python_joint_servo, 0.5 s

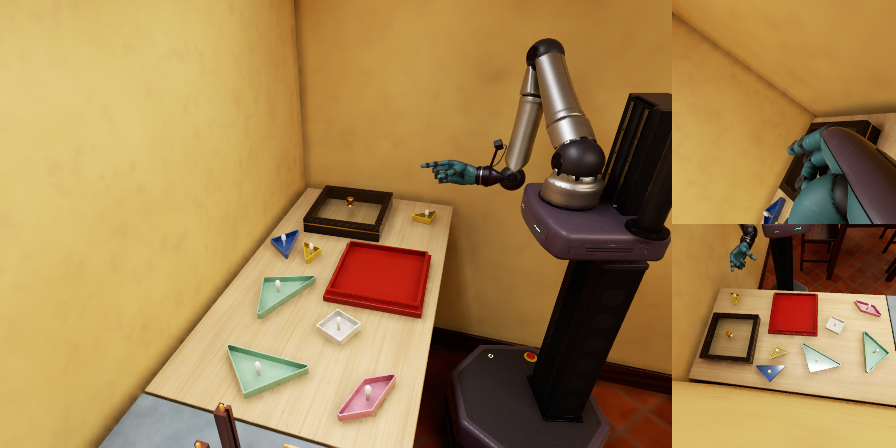R joints 85 56 20 141 -51 -82 72, 380 -218 263, 95 31 -1, 31 -94 -11, 71, tips 15 -12 123, 16 105 124, 6 44 80, -10 40 72, -21 38 70. Torso joints 756. Base. Camera 603 1034 834, 6 -85 -52, -100 -5 -2
arm.servo_j([1.491, 0.980, 0.341, 2.461, -0.894, -1.435, 1.262])
arm.gripper.move(0.071)
arm.move_thumb(0.015, -0.012, 0.123)
arm.move_index(0.016, 0.105, 0.124)
arm.move_middle(0.006, 0.044, 0.080)
arm.move_ring(-0.010, 0.040, 0.072)
arm.move_little(-0.021, 0.038, 0.070)
torso.move(0.756)
base.move(0.000, 0.000, 0.000)

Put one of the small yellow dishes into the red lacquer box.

arm.servo_j([1.490, 0.939, 0.309, 2.440, -0.909, -1.369, 1.278])
arm.gripper.move(0.049)
arm.move_thumb(0.015, 0.005, 0.124)
arm.move_index(0.015, 0.089, 0.125)
arm.move_middle(0.006, 0.043, 0.075)
arm.move_ring(-0.010, 0.040, 0.066)
arm.move_little(-0.021, 0.039, 0.060)
